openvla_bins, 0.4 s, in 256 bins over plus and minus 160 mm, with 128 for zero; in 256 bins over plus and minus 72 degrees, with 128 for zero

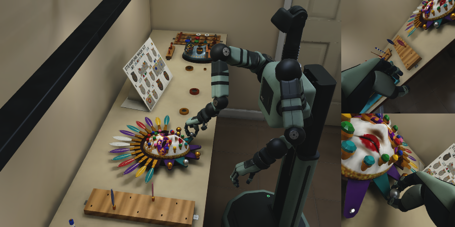R 106 105 1864, 0 81 58, -88 -28 39, 18, tips 11 23 104, 21 52 106, 5 54 105, -9 36 47. L 265 250 1361, 2 81 59, 100 3 -7, 27, tips 13 -20 104, 18 -58 105, 3 -59 105, -10 -59 102. Base. Camera 1249, -1 -81 -59

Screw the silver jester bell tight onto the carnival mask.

128 128 128 128 128 128 71 127 123 128 128 132 128 128 132 128 128 128 128 128 128 128 128 128 128 83 128 128 128 128 128 128 128 128 128 128 128 128 128 128 128
